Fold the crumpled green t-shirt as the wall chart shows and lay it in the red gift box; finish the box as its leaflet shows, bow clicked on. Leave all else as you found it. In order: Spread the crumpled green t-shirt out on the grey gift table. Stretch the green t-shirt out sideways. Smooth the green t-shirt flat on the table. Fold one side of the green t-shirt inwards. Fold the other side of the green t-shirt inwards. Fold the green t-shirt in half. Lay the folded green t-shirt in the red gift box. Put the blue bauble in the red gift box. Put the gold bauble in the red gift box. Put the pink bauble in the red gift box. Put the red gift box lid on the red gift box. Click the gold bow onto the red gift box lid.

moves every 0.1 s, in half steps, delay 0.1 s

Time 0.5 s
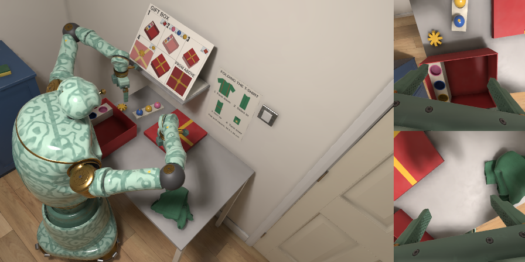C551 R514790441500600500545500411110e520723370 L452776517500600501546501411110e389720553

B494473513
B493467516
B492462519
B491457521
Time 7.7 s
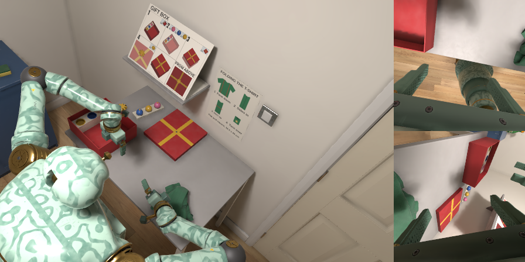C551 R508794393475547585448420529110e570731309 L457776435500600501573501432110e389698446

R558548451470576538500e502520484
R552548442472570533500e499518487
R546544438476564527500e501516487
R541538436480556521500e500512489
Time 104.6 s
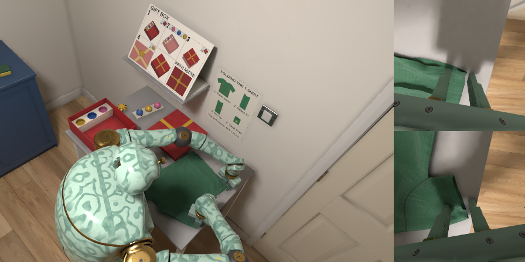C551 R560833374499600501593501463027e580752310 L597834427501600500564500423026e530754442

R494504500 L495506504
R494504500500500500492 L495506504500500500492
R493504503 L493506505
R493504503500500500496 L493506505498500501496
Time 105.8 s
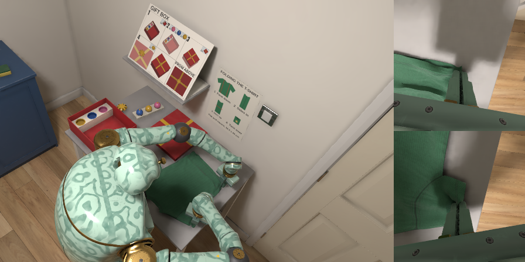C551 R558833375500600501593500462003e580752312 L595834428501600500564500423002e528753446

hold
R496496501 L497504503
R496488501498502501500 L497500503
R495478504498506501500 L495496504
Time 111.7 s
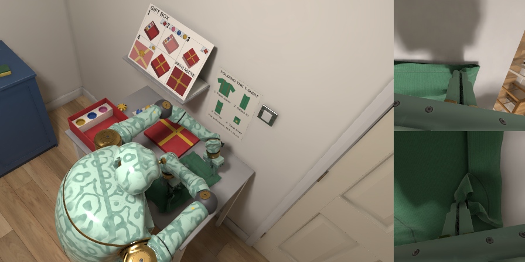C551 R527830412514598484562479425003e555751364 L583831443522594473561465429002e506752478

hold
hold
R498500501500500500511 L501498502503500501511
R496500501501498502500 L499498503503502503500
hold
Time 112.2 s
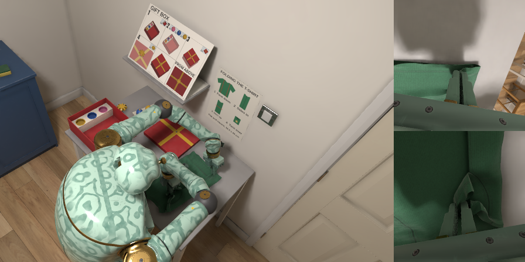C551 R527830412513598484563479425014e555752364 L583831443522594474561466428013e506752477

L500498500501500502500
hold
R500498500
hold
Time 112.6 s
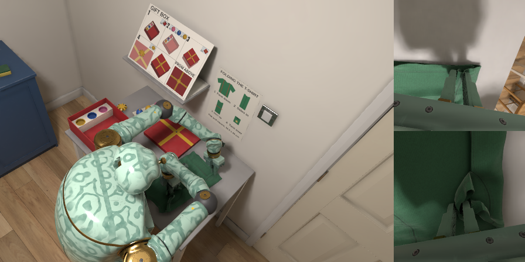C551 R527830412513598485563480425014e555752364 L583831444520595475561468428013e507752477

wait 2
R495500504 L496500501502500499500
R490500508501500502500 L493500505503500501500
R486500514503500503500 L489500509503500503500
R483500517505500502500 L487500510506500504500
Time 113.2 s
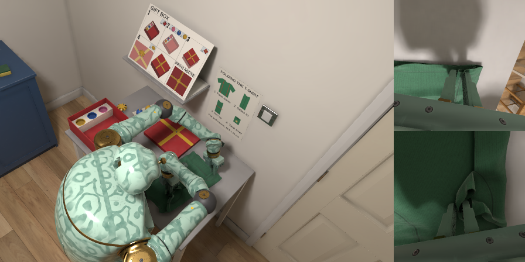C551 R525830414512598486563481425014e554752365 L582831445520595476561469427013e506751477

R481498518505500502500 L485500510506500504500
R482498520504500505500 L486498512507500506500
R485500517504500505500 L489498511507500506500
R488500513506500504500 L490500508506500504503
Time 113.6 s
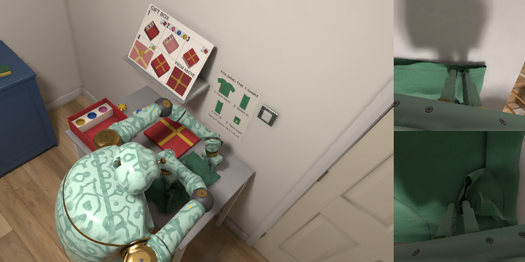C551 R521830418509599489564486424014e551754367 L579831447516597481562475426013e506749478

R493498509506500504500 L491500506506500504500
R495498504506500504505 L493496503507500506500
R498494501506500504500 L496494501507500506500
R500488500504500505507 L496490501507498506506
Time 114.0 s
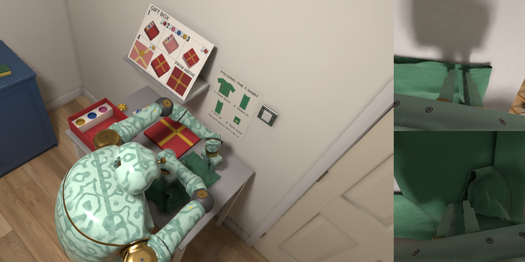C551 R521830420506600493564491424019e553754365 L578831449512598486563481425016e507748477

R498484501504500505500 L493486499506500504500
R497480499505500502503 L492482497506500504503
R497476499505500502500 L493478499506500504500
R498474501504500505503e511496489 L493476499507500506503
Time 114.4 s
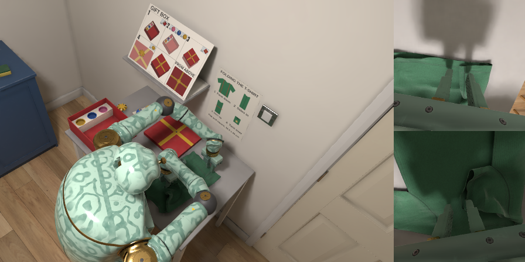C551 R520826420503600497564496424025e555752363 L576827448509599491564487424025e508744476

R500474500 L492476497505500507500
R499474498503500503500 L494476496504500505500
R497480499 L494480496503500503500
R498486501503500501500 L497486497503500503500
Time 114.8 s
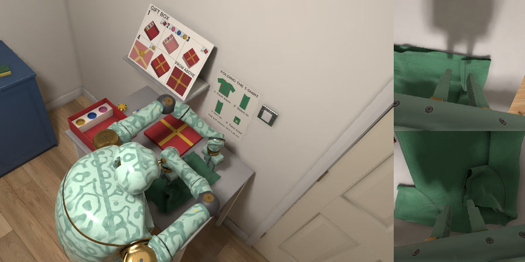C551 R520820420501600499564499424028e557751362 L575822448506600494564492424028e508740475

R500492500
hold
hold
hold
R511496489500502500500 L496494500500502500500
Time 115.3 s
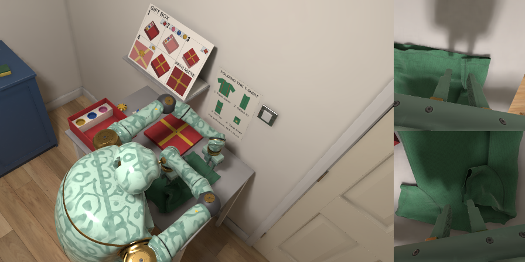C551 R520819420500600500564500424028e557750361 L575822448505600495564493424028e509739474

R528494478500504500503 L491490499500506500503
R544492465500506500500 L486486497502508499500
R556490456500508500500 L483482494503510501500
R565486452498508501500 L480480493503512503500
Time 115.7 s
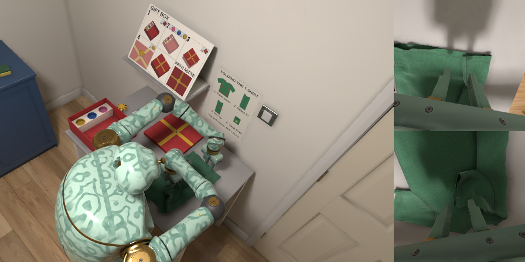C551 R527818414500600500561500421031e564748353 L573820448505600495561494421031e507737475

R569486451498508501500 L477480492503514503500
R569488453500510500500 L476482488501514502500
R568490455500510500500e533498437 L477482486501514502500
R567492458498510501500e528502441 L477484486503512503500
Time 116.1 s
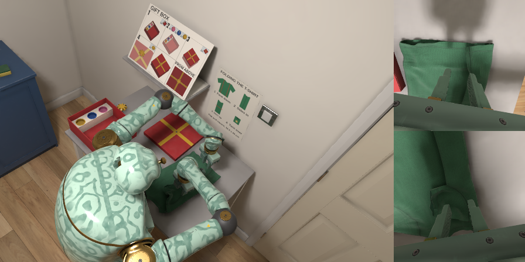C551 R543815403500600500556500417031e573746338 L568815445503600497552496415031e505733476

R564492461498510501500 L476486484503512503503
R562492466499510498500 L475488482503514501500
R557494471499510498500 L477492479503514501500
R556498473500510500500 L476496477501516502500
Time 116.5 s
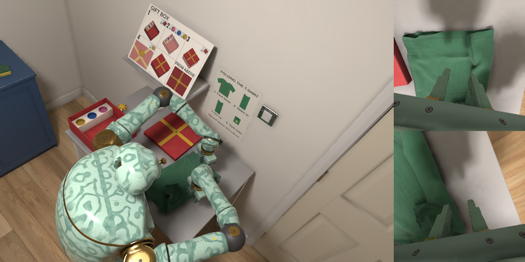C551 R557814395500600500549500413031e577746327 L563813442501600499543499410034e503730477

R556500478500512500500 L477498475501520502500
R553500481500512500500 L478498472501524502500
R552498484499514498500 L477498470500528500500
R552500485499514498500 L476498467500528500500e503486492
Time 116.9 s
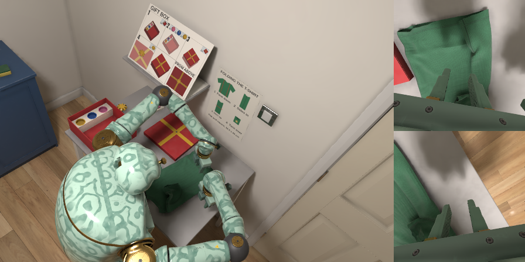C551 R569814390499600500541501409031e579746320 L558812436500600500528500404034e503729476

R556500488500514500500 L474500463500528500500
R555500491500514500500 L473502459500528500500
R554502495499516498500 L475502458500528500500
R554502500499516498500 L475502458500528500500
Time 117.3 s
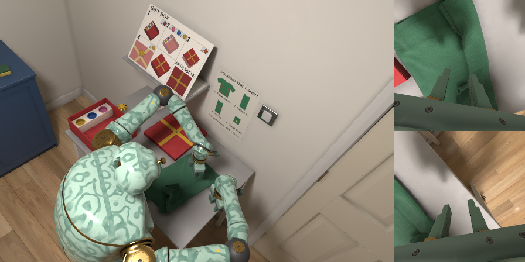C551 R581814388499600500531500405031e579747318 L552813428500600500506500400034e505727474

R553502503500514500500 L475502454500528500500
R550504506500514500500 L473502448500528500500
R549504508502514499500 L472504447500528500500
R545504510501514497500 L475506450500526500500
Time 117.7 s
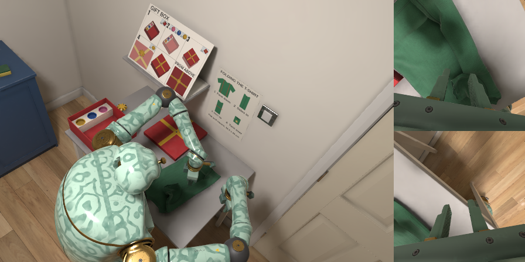C551 R593815389499600499519500402031e579748321 L547813417500600500484500401034e509726470

R541504511499512498500 L477506453500524500500
R530504511500508500500 L481504463500520500500
R518504508502506499500 L488502475498514501500
R508502503 L494500485
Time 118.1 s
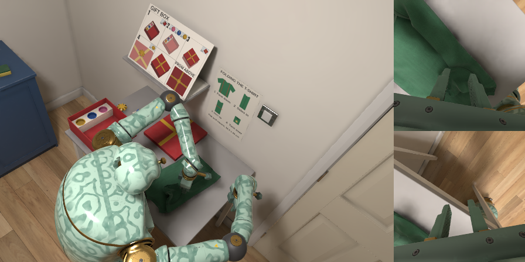C551 R601816391499600500511500401031e578750325 L542815408500600500467500406034e513726465

hold
L498500501
hold
R500498500
